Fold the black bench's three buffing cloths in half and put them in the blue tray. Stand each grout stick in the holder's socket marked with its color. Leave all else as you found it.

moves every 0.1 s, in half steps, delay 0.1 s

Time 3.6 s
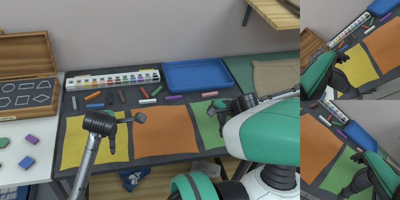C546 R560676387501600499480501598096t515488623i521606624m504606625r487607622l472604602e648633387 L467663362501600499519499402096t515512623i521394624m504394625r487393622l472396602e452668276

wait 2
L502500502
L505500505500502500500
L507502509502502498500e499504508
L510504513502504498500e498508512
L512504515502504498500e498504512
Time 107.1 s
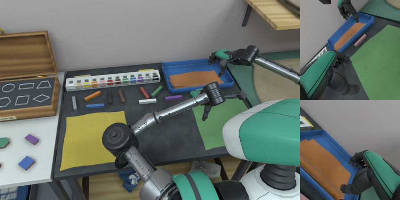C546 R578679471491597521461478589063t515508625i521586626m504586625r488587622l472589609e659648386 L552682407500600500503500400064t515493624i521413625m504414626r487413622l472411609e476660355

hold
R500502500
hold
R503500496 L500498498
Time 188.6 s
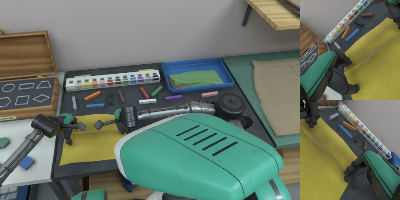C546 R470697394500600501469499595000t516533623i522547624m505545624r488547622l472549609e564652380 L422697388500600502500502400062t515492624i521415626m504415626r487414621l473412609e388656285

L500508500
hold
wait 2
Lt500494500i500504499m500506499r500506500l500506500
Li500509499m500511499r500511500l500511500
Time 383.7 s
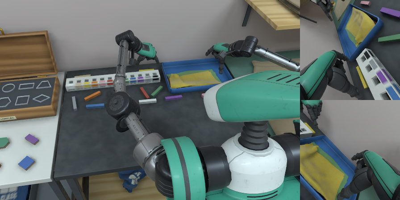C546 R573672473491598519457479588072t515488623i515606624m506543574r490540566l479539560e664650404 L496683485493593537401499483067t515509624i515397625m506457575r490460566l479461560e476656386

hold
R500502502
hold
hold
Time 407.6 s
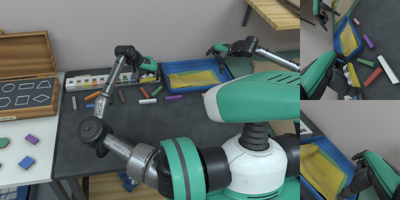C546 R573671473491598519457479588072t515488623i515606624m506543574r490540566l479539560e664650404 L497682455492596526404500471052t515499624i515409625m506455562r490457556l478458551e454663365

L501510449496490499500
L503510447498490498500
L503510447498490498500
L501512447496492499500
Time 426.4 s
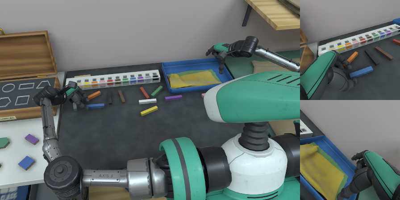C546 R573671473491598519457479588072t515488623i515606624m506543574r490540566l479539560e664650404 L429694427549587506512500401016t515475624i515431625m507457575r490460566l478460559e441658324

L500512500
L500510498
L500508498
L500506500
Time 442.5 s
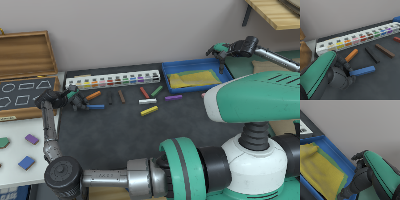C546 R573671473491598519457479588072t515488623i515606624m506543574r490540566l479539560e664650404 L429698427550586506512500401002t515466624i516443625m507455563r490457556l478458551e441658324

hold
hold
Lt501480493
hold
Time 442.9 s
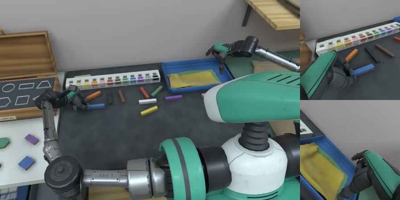C546 R573671473491598519457479588072t515488623i515606624m506543574r490540566l479539560e664650404 L429698427550586506512500401002t517467624i516444625m507455563r490457556l478458551e441658324

hold
hold
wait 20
Lt501480493
hold
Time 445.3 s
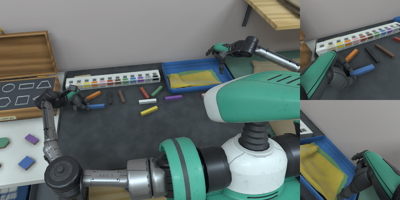C546 R573671473491598519457479588072t515488623i515606624m506543574r490540566l479539560e664650404 L429698427550586506512500401002t516467624i516444625m507455563r490457556l478458551e441658324

hold
hold
hold
Lt501484495i503517493
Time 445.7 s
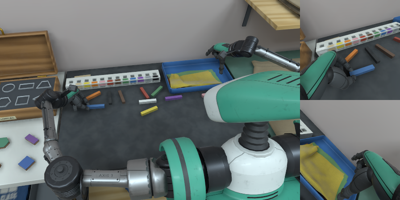C546 R573671473491598519457479588072t515488623i515606624m506543574r490540566l479539560e664650404 L429698427550586506512500401002t516467624i516444625m507455563r490457556l478458551e441658324

Lt500487496i502514495
Lt500489496i502512495
Lt500490497i501511496
Lt501491498i502510497
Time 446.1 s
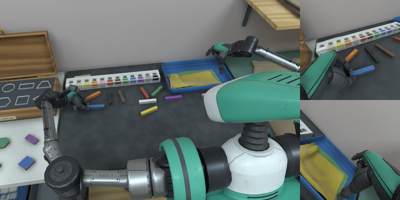C546 R573671473491598519457479588072t515488623i515606624m506543574r490540566l479539560e664650404 L429698427550586506512500401003t515467624i516444625m507455563r490457556l478458551e441658324

Lt501492498i501509497
Li501508497
Lt501493498
hold
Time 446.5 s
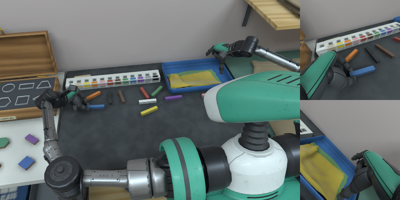C546 R573671473491598519457479588072t515488623i515606624m506543574r490540566l479539560e664650404 L429698427550586506512500401003t515468624i516443625m507455563r490457556l478458551e441658324

Li501507498
Lm500500501
hold
Ll500500501
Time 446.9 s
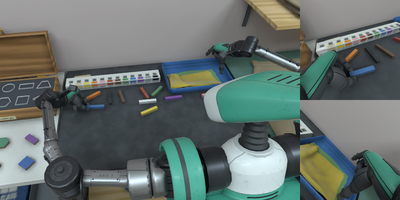C546 R573671473491598519457479588072t515488623i515606624m506543574r490540566l479539560e664650404 L429698427550586506512500401004t515468624i516443626m507455563r490457556l478458551e441658324

Lr500500501
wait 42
Lt502493498i501506498m500500501
hold
hold
hold
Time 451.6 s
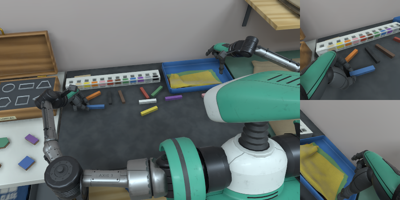C546 R573671473491598519457479588072t515488623i515606624m506543574r490540566l479539560e664650404 L429698427550586506512500401004t515468624i516443626m507455564r490457557l478458552e441658324

hold
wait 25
L500492500
L500486500
L500482498
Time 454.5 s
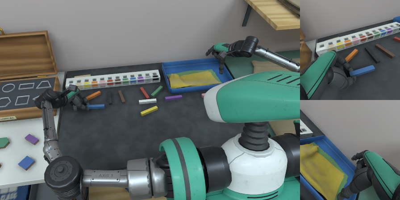C546 R573671473491598519457479588072t515488623i515606624m506543574r490540566l479539560e664650404 L429697427550586506512500401004t516467624i516443626m507455564r490457557l478458552e441658324

L500480498
L500478500
L502478502500500502500
L511474507499500508500
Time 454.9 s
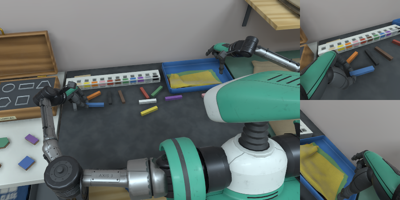C546 R573671473491598519457479588072t515488623i515606624m506543574r490540566l479539560e664650404 L429693427550586506512500401004t516467624i516443626m507455564r490457557l478458552e441658324

L520470516498500516500
L527468523497500521500
L529464524497500525500
L534462526497498527500
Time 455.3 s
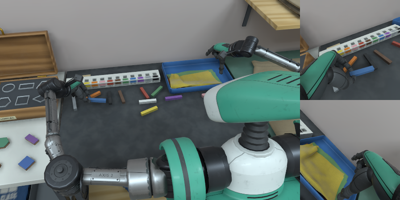C546 R573671473491598519457479588072t515488623i515606624m506543574r490540566l479539560e664650404 L433687430541591504512500401004t516467624i516443626m507455564r490457557l478458552e441658325

L538464529498498529500
L540464531496498531500t500493498i501507498
L541464533496498533500
L541464535496500533500
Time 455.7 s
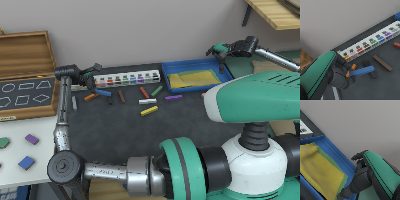C546 R573671473491598519457479588072t515488623i515606624m506543574r490540566l479539560e664650404 L441679437517599502513500401003t515467624i516443626m507455564r490457557l478458552e442659334

L541466535496500533500
L543470535496498535500
L543472535496498535500
L541476535496498533500e519490556
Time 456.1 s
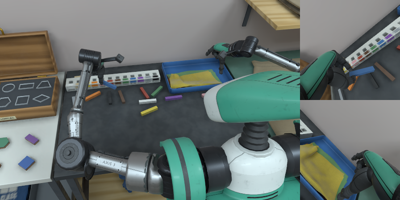C546 R573671473491598519457479588072t515488623i515606624m506543574r490540566l479539560e664650404 L449672445492600499514500401003t515467624i516442626m507455564r490457557l478458552e445659348

L539480533498498531500
L538490531498500531500
L540500531496500533500
L541502533496498533500
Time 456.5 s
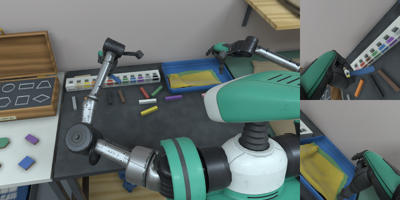C546 R573671473491598519457479588072t515488623i515606624m506543574r490540566l479539560e664650404 L455669452472596497515501401003t515467624i516443626m507455564r490457557l478458552e448658356

L541502535496498533500
L543504535496500533500
L543506535496500535500
L541504533496498535500
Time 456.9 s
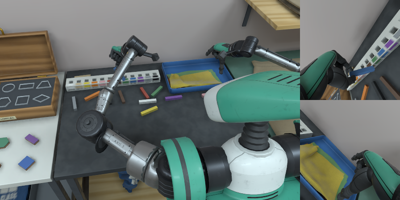C546 R573671473491598519457479588072t515488623i515606624m506543574r490540566l479539560e664650404 L464669460446584493515502401003t515467624i516443626m507455564r490457557l478458552e457657370

L541504533496498533500
L539504533498500531500
L536504532498500531500
L534504528498498529500e541490533
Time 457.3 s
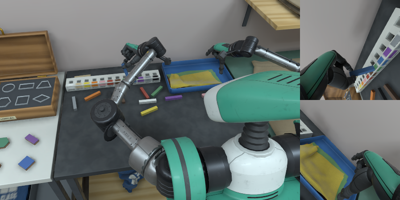C546 R573671473491598519457479588072t515488623i515606624m506543574r490540566l479539560e664650404 L471670467429570491515502401003t515467624i516443626m507455564r490457557l478458552e465656378

L531504524497498527500
L527504521497500523500
L520504517498500518500
L511500511499500510500
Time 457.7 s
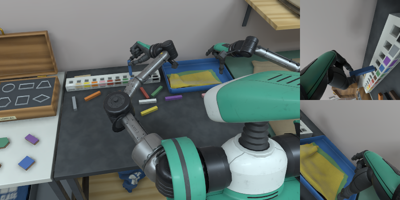C546 R573671473491598519457479588072t515488623i515606624m506543574r490540566l479539560e664650404 L477670472417555488516503401003t515467624i516443626m507455564r490457557l478458552e473654385

hold
hold
hold
hold
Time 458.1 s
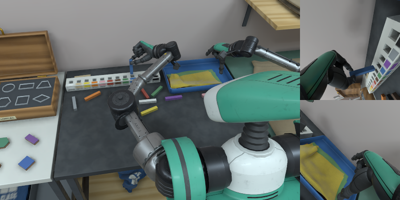C546 R573671473491598519457479588072t515488623i515606624m506543574r490540566l479539560e664650404 L479670474415551488516503401003t515467624i516443626m507455564r490457557l478458552e476654387

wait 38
L502502500
L502504500500502500500
L504506499500504500500
L504508499502504500500
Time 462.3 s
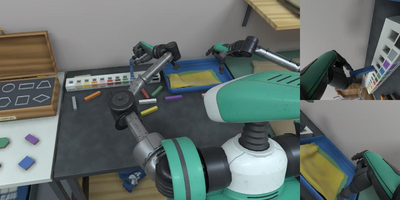C546 R573671473491598519457479588072t515488623i515606624m506543574r490540566l479539560e664650404 L479671474415551489515503401003t515467624i516443626m507455564r490457557l478458552e476655386

L504508499502504500500
L504508499500504500500
L504508499
L502506500500502498500
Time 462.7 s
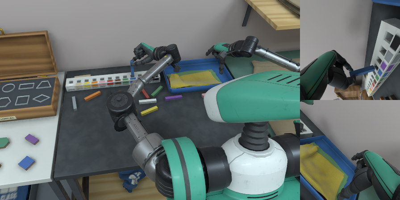C546 R573671473491598519457479588072t515488623i515606624m506543574r490540566l479539560e664650404 L480673474414551492512504401003t515467624i516443626m507455564r490457557l478458552e475656386

hold
L500500498
hold
hold
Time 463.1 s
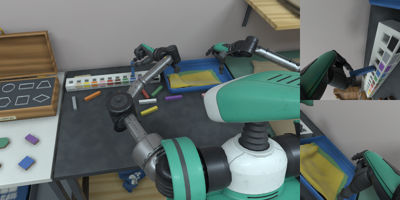C546 R573671473491598519457479588072t515488623i515606624m506543574r490540566l479539560e664650404 L480674474415552492511504401003t515467624i516443626m507455564r490457557l478458552e474656386

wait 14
L500502500
L500504500
L500506498
L500506498
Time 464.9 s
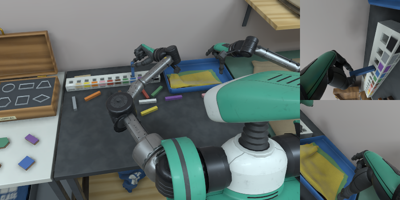C546 R573671473491598519457479588072t515488623i515606624m506543574r490540566l479539560e664650404 L480674474415552492511504401003t515467624i516443626m507455564r490457557l478458552e474657386

L500506500
L500510500
L500514500
L500514500
